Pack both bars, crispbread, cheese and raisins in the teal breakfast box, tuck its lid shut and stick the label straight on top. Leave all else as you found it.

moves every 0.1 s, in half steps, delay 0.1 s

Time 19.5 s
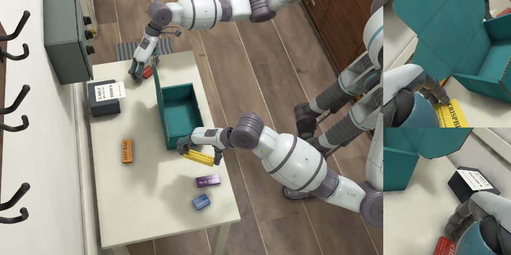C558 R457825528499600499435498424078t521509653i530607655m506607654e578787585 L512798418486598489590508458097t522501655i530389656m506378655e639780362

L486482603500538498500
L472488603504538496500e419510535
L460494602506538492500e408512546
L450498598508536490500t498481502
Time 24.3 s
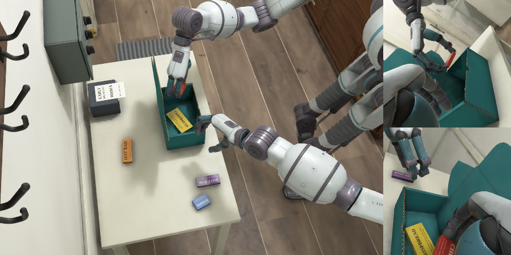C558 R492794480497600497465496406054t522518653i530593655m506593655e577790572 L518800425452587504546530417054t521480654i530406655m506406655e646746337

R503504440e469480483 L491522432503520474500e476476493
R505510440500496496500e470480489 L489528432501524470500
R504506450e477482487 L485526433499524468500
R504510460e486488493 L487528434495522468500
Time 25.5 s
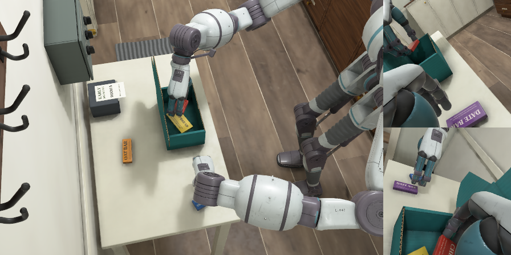C558 R494797464500600498469498405054t522518653i530593655m506593655e569784569 L515814395499600502518503402053t521479654i530405655m506405655e623750344

hold
hold
R500516500 L504508508
R500536500t500526496 L513516519
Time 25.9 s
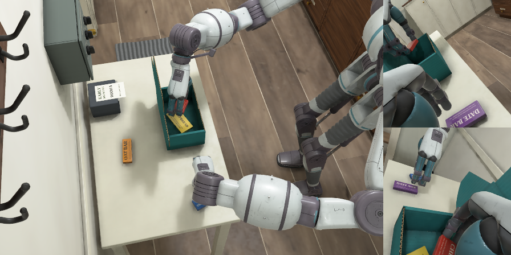C558 R494798465500600498469498405054t522518653i530593655m506593655e569784569 L515815395500600502518502402053t521479654i530405655m506405655e623750344

R500564502 L519526527
R498578502 L521528529
R500578502 L517532525
R502566500 L511530516
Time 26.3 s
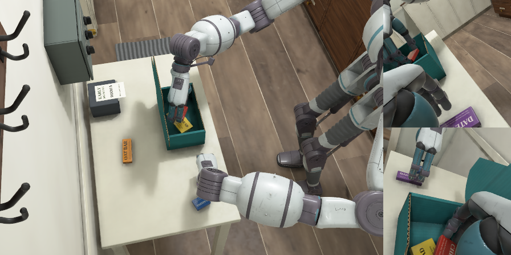C558 R494812465500600498469499405054t521518653i530592655m506593655e574789569 L519820401500600502518502402053t521479654i530405655m506405655e625752344

R500548500 L504528506
R500538500t501519497i499488498m501492498 L502526502t500498500i500502500m500502500
R500522500t500507499i500496499m500497499 L500520500t500495500i500505500m500505500
R500510500t500499500i500501500m500501500 L500510500m500505500
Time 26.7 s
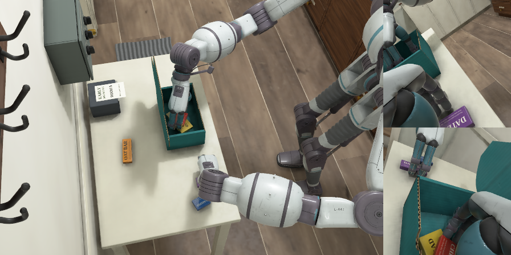C558 R494820465500600498469498405055t520517653i530593655m506593655e576790569 L520825402500600502518502402050t522478654i530407655m506408655e626754345

Lt500495500i500505500m500505500
R500500500i500501500m500501500 L500506500t500495500i500505500m500505500
R498484500t500499500i500501500m500501500 Lt500494500i500505500m500505500
R498466500t500498500i500503500m500503500 Lt500493499i500505500m500505500
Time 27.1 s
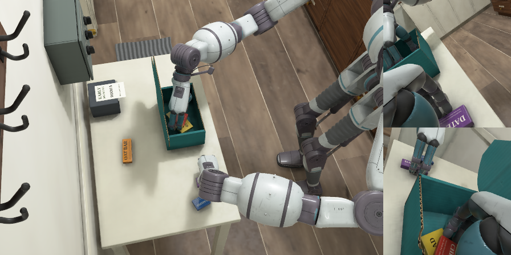C558 R494820465500600498469498405059t520515653i530595655m506595655e576790569 L520825401500600501518501402041t522476654i530414655m506414655e625754345

R498442502t500495500i500508500m500508500 Lt500493499i500505500m500505500
R500426508498504498500t501494500i500509500m500509500 Lt500493499i500505500m500505500
R505416528492514496500t501497500 Lt500494500i500505500m500505500
R510416550488524493500t501504500i500497500m500496500 L500502502t500499500i500502500m500501500
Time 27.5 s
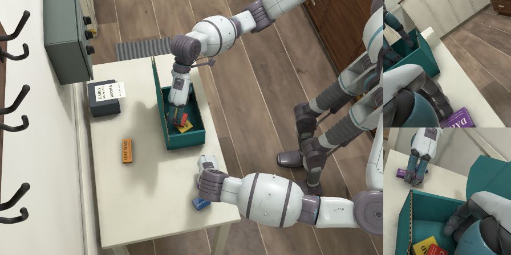C558 R495805467500600496465496406073t521510653i530604655m506604655e574788572 L520825401500600501518501402033t522473654i530419655m506420655e625754345

R511416566484530491500t500509500i500492500m500491500 L500488504502498500500t500490498i500505498m500502498
R509416572482530489500t500512500i500489500m500488500 L496470508502496502500t501481496i500510497m500505498
R505416572482530489500t500512500i500489500m500489500 L485448525500488506500t502475493i500514495m500508497
R501422572482532489500t500510500i500489500m500489500 L476436547498480508500t502476494
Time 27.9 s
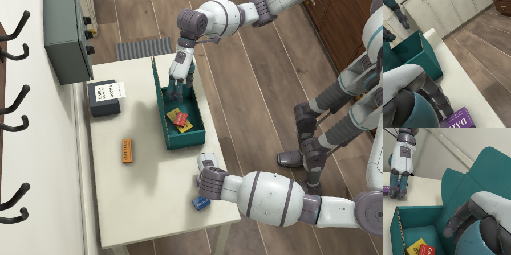C558 R497788481505598483445488417049t521522653i530592655m506591655e579789582 L518820404498600501522502402030t522471653i530420654m505420654e626752344

R493430570479530487500t500509500i500494500m500494500 L467430565496474510500t502476494i499515495m501509497
R483438571477528485500t500508500i500494500m500494500e519506521 L463428572496474510500
R473446567477528483500t500503500i500496500 L461430576496476508500
R463456564477526481500t500500499i500499500m500499500 L459432578498482506500
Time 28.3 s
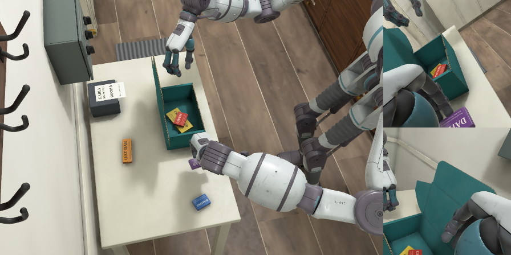C558 R494774494509594466428482433031t522532654i530583655m506583655e583791587 L511805418492600498539501408030t522471653i530420654m506420654e622751345

R452466560477524481500t500505499i500495499m500498499 L457438582502490502500
R444476556477522479500t500502500i500499500m500500499 L458448586504498496500e428516539
R438486549477522479500 L458466594506506492500
R432494541479522477500 L460482598506512492500
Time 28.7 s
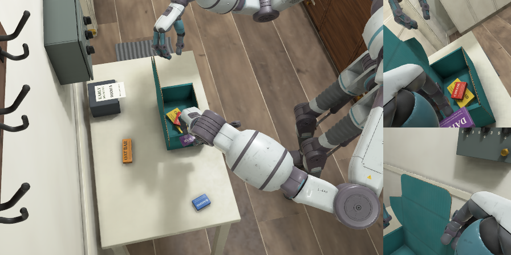C558 R483768505515585449416484448028t522534653i530581655m506582654e582789588 L503794436494600499542502409030t522471653i530420654m506420654e607755353

R429504529481524477500 L462498602506510492500
R431506519485526477500 L464502602502506494500
R444512508485526479500 L470506595
R458512502485528481500 L479512583500500500500
